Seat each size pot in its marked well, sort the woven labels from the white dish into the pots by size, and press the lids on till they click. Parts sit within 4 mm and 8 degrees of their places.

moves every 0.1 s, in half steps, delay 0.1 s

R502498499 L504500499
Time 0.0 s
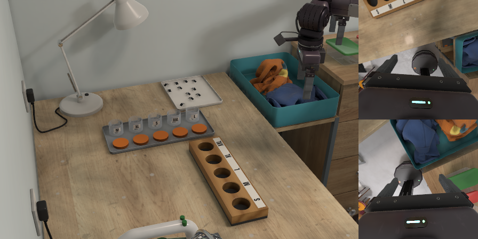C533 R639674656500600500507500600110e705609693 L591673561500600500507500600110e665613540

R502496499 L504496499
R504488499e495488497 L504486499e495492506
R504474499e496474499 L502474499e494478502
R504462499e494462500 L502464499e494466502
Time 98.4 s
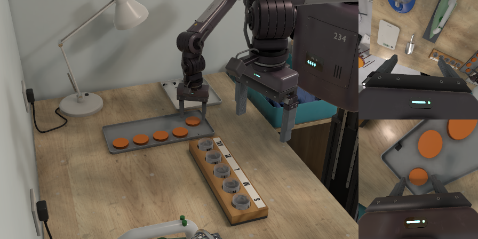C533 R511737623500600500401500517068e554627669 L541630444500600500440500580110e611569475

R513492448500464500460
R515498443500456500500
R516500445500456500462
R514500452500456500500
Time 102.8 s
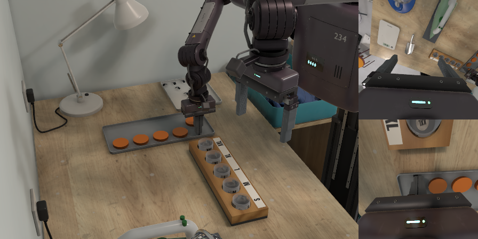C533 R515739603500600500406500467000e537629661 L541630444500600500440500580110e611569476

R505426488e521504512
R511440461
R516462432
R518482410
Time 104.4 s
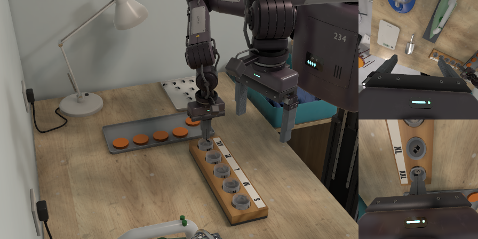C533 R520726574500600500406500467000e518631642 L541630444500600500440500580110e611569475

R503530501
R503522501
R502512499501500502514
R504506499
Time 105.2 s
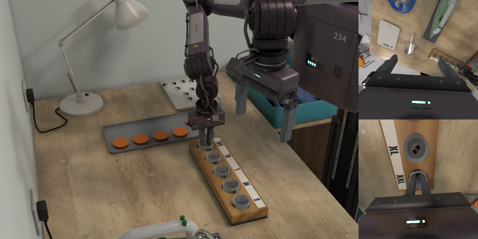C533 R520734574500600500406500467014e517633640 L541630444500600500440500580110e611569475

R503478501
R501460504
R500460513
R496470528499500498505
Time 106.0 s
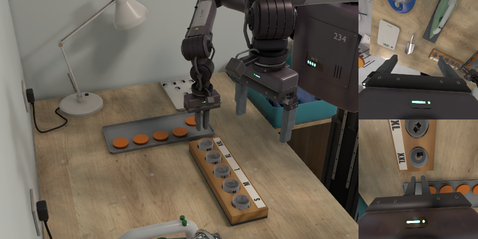C533 R517725589500600500406500466014e529630654 L541630444500600500440500580110e611569475

R479498605500496500500e591498555
R478498603e585498542
R478500603501496502500
R478500603
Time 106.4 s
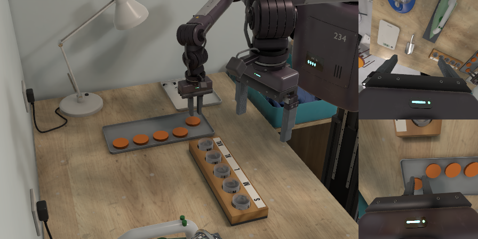C533 R512725612500600499407500464019e549629667 L541630444500600500440500580110e611569475

R479498605
R479498605500496500500e543496511
R479498605e533498506
R478498603502496499500e522496504
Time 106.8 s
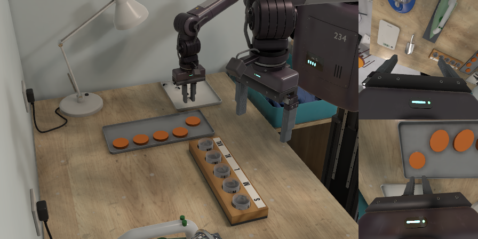C533 R506725636500600499408500462019e563627671 L541630444500600500440500580110e611569475

R478498603e511492503
R479498605501498502500e506494500
R479498605501496502500e500496500
R478498603
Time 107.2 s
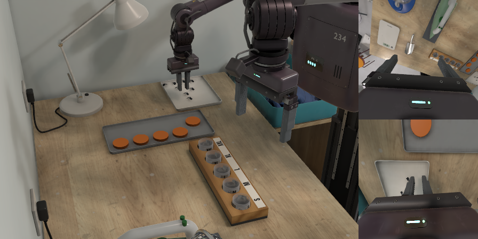C533 R501725659500600499408500460019e567625672 L541630444500600500440500580110e611569476

R478498603
R479498605502496499500
R478498603
R479502601501498502500
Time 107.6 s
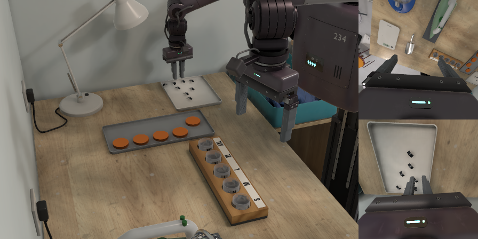C533 R496725682501600499410500457019e563624671 L541630444500600500440500580110e611570476

R484516589501498502500e450518487
R487530571
R505500503495500497500
hold
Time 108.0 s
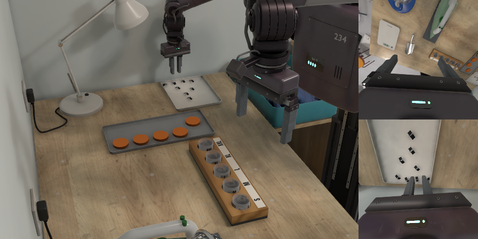C533 R494726691499600500410500457019e558624670 L541630444500600500440500580110e611570475

hold
hold
hold
R507504489497476499500
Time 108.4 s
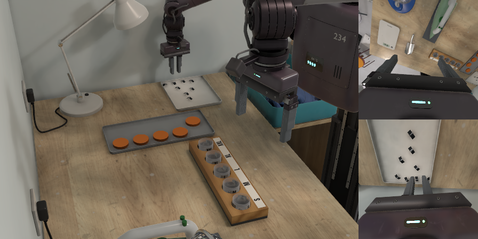C533 R494726692500600500410500457019e558624670 L541630444500600500440500580110e611570476

R509514482499450496500
R510526486499442498500
R510536493500442500500
R508538499500442500500
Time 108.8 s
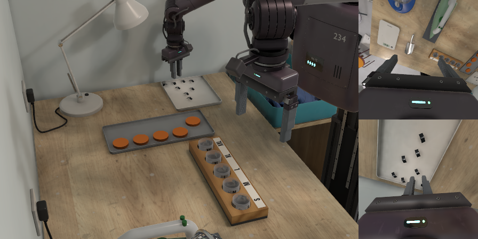C533 R495730689501600499430500428019e556622669 L541630444500600500440500580110e611570476

R507536502500446500500
R505526503500466500500
R505516503e494512500
Re498510501
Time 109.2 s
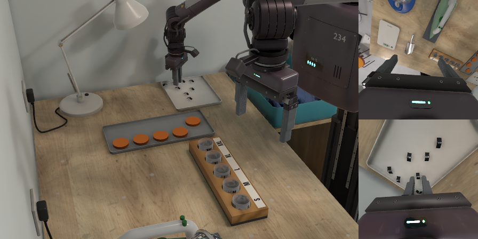C533 R496738690502600500457501410019e552622668 L541630444500600500440500580110e611570476

hold
hold
hold
R502510499501500502500
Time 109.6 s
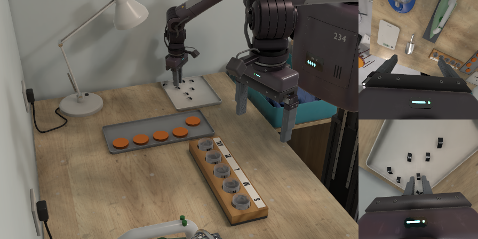C533 R496738690502600500456501410019e552624668 L541630444500600500440500580110e611570476

R500520500
R500520500
R502514499
hold
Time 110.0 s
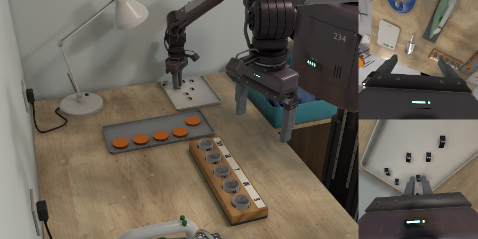C533 R496742690501600500456501410019e550625667 L541630444500600500440500580110e611570476

R501500497
R502498499499500503481
hold
R504498499500500500500
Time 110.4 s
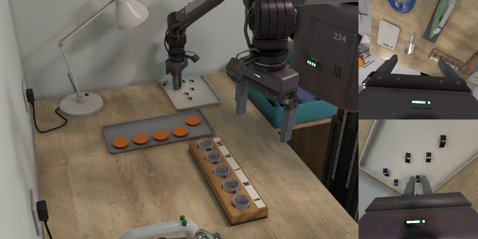C533 R496743690500600500456500410019e550625667 L541630444500600500440500580110e611570476

hold
hold
hold
hold
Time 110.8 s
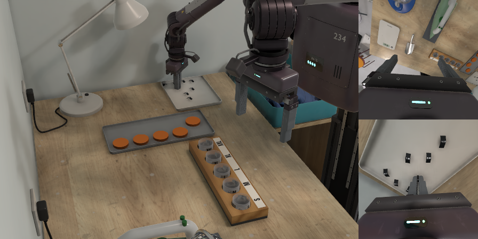C533 R496743690501600500456500410004e550625667 L541630444500600500440500580110e611570476

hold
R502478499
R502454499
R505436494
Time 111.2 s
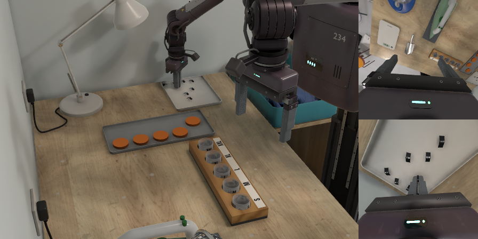C533 R495740690500600500456500410004e551624668 L541630444500600500440500580110e611570476

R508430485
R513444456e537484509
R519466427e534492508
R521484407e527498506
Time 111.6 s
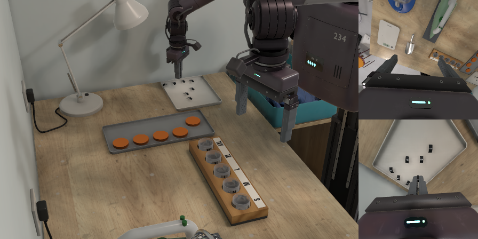C533 R497727683500600500456500410004e559619670 L541630444500600500440500580110e611570476

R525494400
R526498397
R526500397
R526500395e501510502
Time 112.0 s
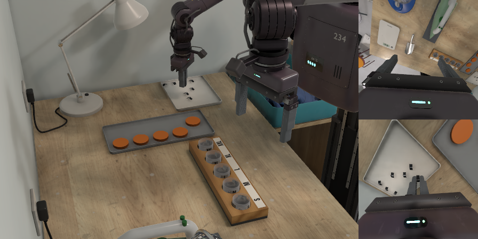C533 R502726661500600500456500410005e565618671 L541630444500600500440500580110e611570476

R526498395
R526498395
R526498395
R526500397
